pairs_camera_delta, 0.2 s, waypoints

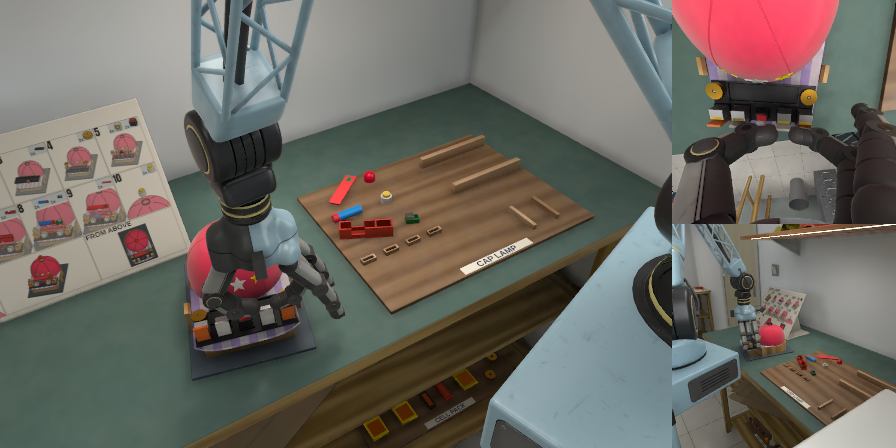R -99 119 746, 4 77 64, 96 -20 18, 12, tips 0 -20 159, 30 97 176, 0 16 161, -30 95 176. Camera 656, -6 -76 -64

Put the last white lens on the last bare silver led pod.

position x=+4 y=-5 z=-4 rotation rx=+0.1 ry=+0.0 rz=+0.0 grip=+6 thumb thumb_x=+0 thumb_y=-4 thumb_z=+0 index index_x=+0 index_y=+10 index_z=-6 middle middle_x=+0 middle_y=+4 middle_z=+0 ring ring_x=+0 ring_y=+12 ring_z=-6
